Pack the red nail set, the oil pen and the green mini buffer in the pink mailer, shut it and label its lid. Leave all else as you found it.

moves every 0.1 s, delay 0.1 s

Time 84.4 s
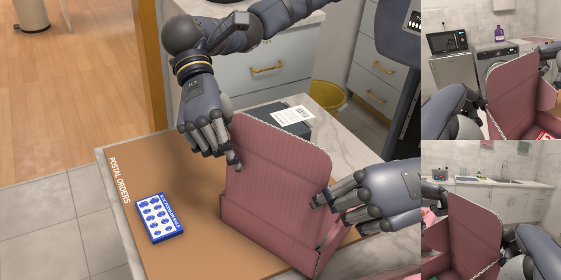C539 R512600365550580466481472406029t514516625i515577625m506543574r490540566l479539559e520598472 L543599342455580540587528542031t514486625i515422626m506457574r490460566l479461560e660593348

Lt502495499
R501500500
Lt501497500i500502500l500500499
Rt502502500 Lt500499500m500500499r500500499
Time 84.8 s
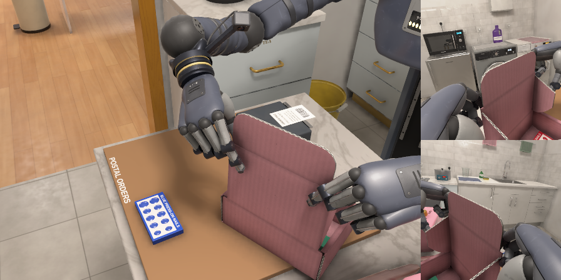C539 R513599365550580467482472406028t515517624i515577625m506543574r490540566l479539559e520597472 L542599343455580540587528542028t515483624i515423625m506457574r490460566l479461560e660593348

R501500501 L500500501500501500500m500500498
R505502505499501502500 L503502504499502500500r500500499l500500499
R508505509499501504500t502502500m500501500 L505505508497502501500i500501500r500500499
R510509511498500506500 L508509511493502502500t500499500
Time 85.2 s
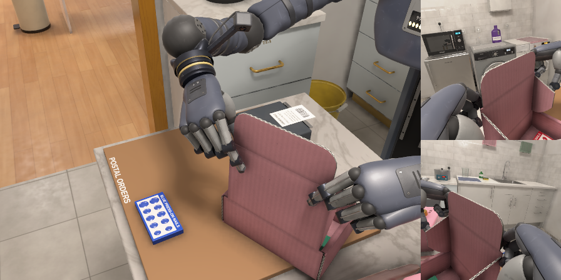C539 R514600366549580466481472406028t515517624i515577625m506543574r490540566l479539559e520599473 L543600343456580540587528540028t515483624i515424625m506457573r490460565l478461559e660594348

R511512511496499508500 L509511513490502502500
R510514510495498510500 L509513513489502502500e516502499
R509515509495498511500 L509513512488501502500
R507516508495499512500m500499500 L508513511489501502500
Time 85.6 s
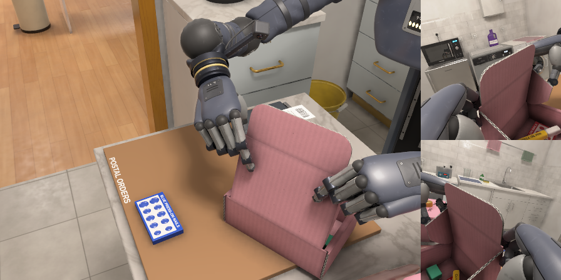C539 R517605370540584462486465407028t516518624i515577625m506544574r490540566l479539559e520605481 L547604348455584530587535533029t514483624i514423625m506457573r490460565l478461559e666595348

R504516507495499511500i500499500 L507513509490501502500
R500515505493499507500 L506514508493501502500
R497514504491500504500t500501501i500498500 L505514508496501501500
R497513503492500502500 L503513507
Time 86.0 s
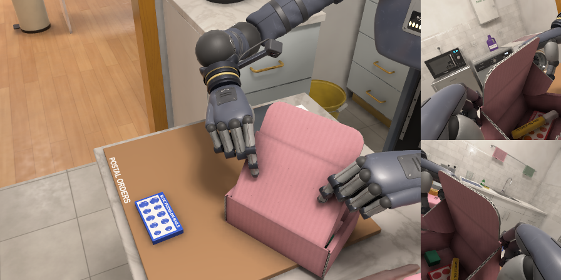C539 R519612373527585455494455411027t516518624i515577625m506543574r490540566l479539559e521611488 L550610352452586518587543526029t514483624i514422625m506457573r490460565l478461559e672598349

R498512501t500500501 L503511505
R499507500498500500500
Rt499498500 L500504501
R500506498t498497500
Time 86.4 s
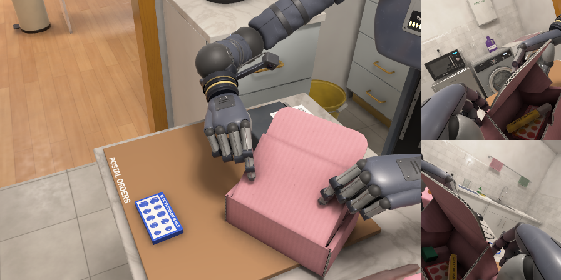C539 R518615374525582448495447415024t517520625i515576625m506543574r490540566l479539559e523616492 L551613354452586517586544525030t514484624i514420625m506457573r490460565l478461559e674599350

Rt498496500
Rt497495500 L499501499t502499500i501503500
L503494495t501500500i500501500
Rt497494500 L507483491500499500500t500501500i500499500
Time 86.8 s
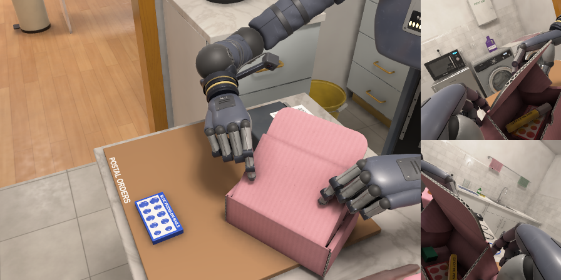C539 R518615374525581448495447415024t517521624i515576625m506543574r490540566l479539559e523616492 L551613354452586517586544525030t514484624i514420625m506457573r490460565l478461559e674599350

Rt496493500 L506467494498499500500t500503500i500498500
Rt496493500 L502455499496499501500t500509500i500492500m500500501
Rt496493500i500499500 L496451504493498501500i500494500r500500501l500500501
L489453510490497500500t501506500i501496500
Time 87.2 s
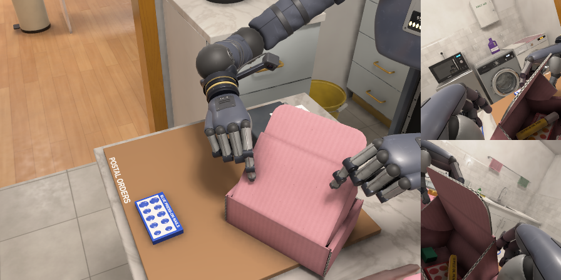C539 R518615374525581448495447415026t516519624i515577625m506543574r490540566l479539559e523616492 L554600352451586513586545525035t514487624i514417625m506457573r490460565l478461559e674594348

Rt496493501 L478467519488496500500
Rt496492501i501499500 L471484529486495500500m500500501r500500501l501500500
Rt496492501 L477503534488496501500e469502504
L490516534492498504500
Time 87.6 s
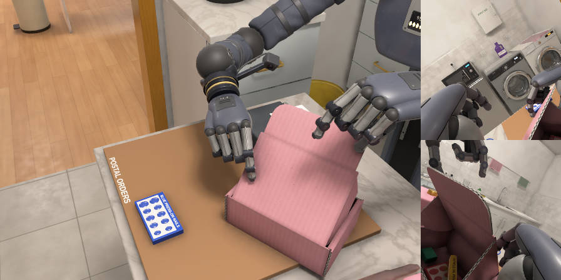C539 R518615374526581448495447415026t516519624i515577625m506543574r490540566l479539559e523616492 L545585360451587495585549521043t515493624i515413625m506457574r490460566l478461559e660588347

Rt495491501 L502526529496499506500
Rt495490501 L509532524499500506500
Rt495490501 L511536520499500506500t502502500
L510538518499500505500t503502500
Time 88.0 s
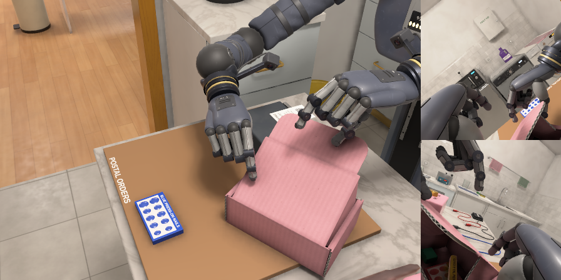C539 R518615374526581448495447415026t515519624i515576625m506543574r490540566l479539559e523616491 L545596374444582486579558518041t513491624i515413625m506457574r490460566l479461559e660601351

L507540513499500505500t503503500
Rt495490500 L504540508499500505500
Rt495489500 L500535500500500504500e515522512
L495528493500500503500t502503500e511513508
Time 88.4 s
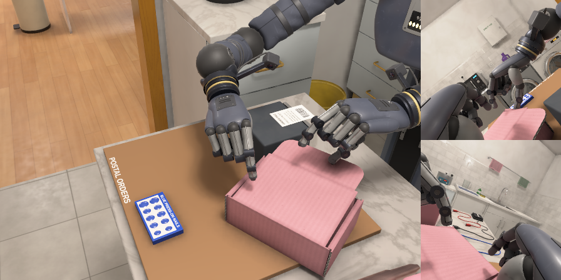C539 R518615374526581448495447415026t515519625i515576625m506543574r490540566l479539559e523616491 L548611379438577485575564517041t515491624i515413625m506457574r490460566l479461559e666612356

L492522488499500502500t501503500e506509506
Rt496488500 L490518487500500501500
Rt497488500 L496509496500500501500t499503500
L504503508t498503501
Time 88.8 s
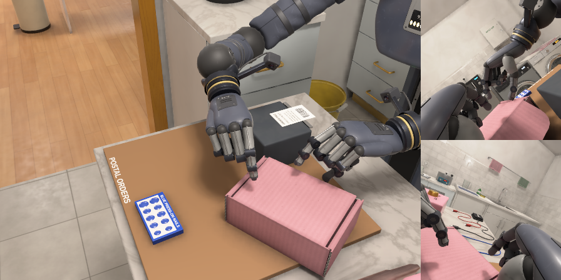C539 R518615374525581448495447415026t513519625i515576625m506543574r490540566l479539559e523616491 L546618376435575485573567517043t518493624i515413625m506457574r490460566l479461559e668616358

Rt498488500 L511496516500500501500
R498506499t498488499 L513491518500500502500t498502500
R494497500501499499500 L510484515t498500500
R489487500502498499500 L504475511499500501500t499498500
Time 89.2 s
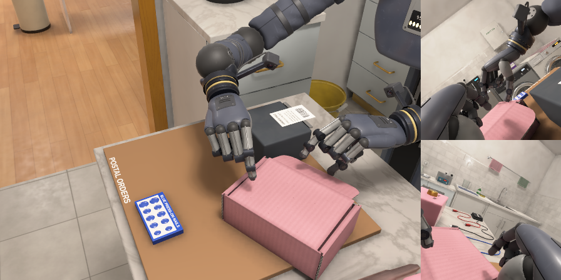C539 R518615374525581448495447415027t514518624i515576625m506543574r490540566l479539559e523615491 L550617382434574485572568517045t516495625i515413625m506457574r490460566l479461559e670618360

R486475493503493499500t500496500 L499469507499500501500t500498500e487487491
R486468484505487499500t502507501 L498468503
R491474478506484500500t502509501 L499475500
R498485475506484502500t502508500 L499483500500500501500t500499500
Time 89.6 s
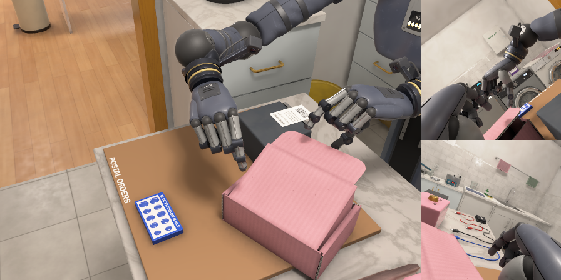C539 R512605371532583455504452413036t513509624i515576625m506543574r490540566l479539559e520606482 L551604386433572484571569516043t515493625i515413625m506457574r490460566l479461559e665614357

R507499471506486502500 L499491501
R514509468505488502500
R518517466503491502500
R520520467502493501500
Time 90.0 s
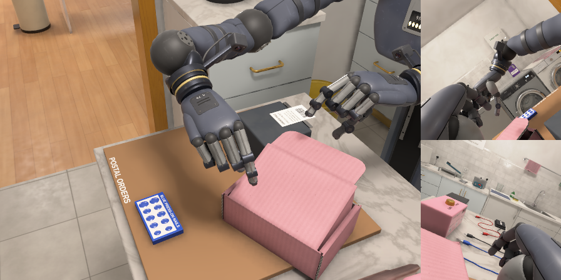C539 R515604359539587470525459412028t515517624i515576625m506543574r490540566l479539559e525591460 L550599386432572484570569516043t515493625i515413625m506457574r490460566l479461559e663612356

R518522476502496500500
R514522487501498500500
R508520496
R506516501
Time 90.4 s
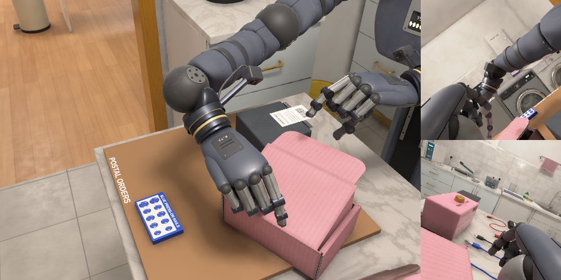C539 R524613348541588476532461414027t515517624i515576625m506543574r490540566l479539559e535584446 L550600386432572484570570516043t515493625i515413625m506457574r490460566l479461559e663612356

R503510502
R503510500t501497501
Rt500494502
R502508498501500500500t500493502 L500500498
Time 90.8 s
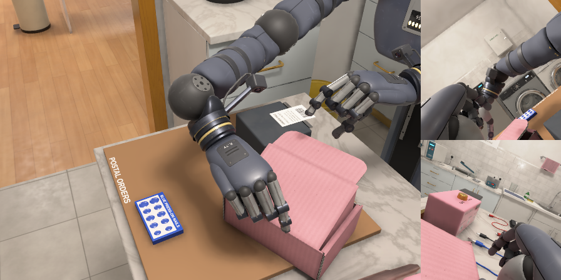C539 R525615349540588475532461414022t515522623i515576625m506543574r490540566l479539559e535587447 L550599386432572484570570516043t515493625i515413625m506457574r490460566l479461559e663612356

Rt500491502
Rt500490501
Rt500490501
R500509500t501489501
Rt501488501
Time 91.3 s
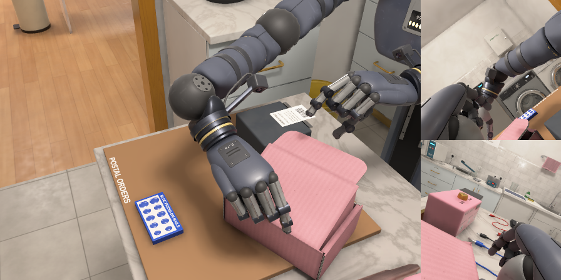C539 R525615348540588476533462414023t515522624i515576625m506543574r490540566l479539559e535587447 L550599386432572484570570516043t515493625i515413625m506457574r490460566l479461559e663612356

Rt501487501 L499501498
Rt500486501
hold
R501509501t500485501
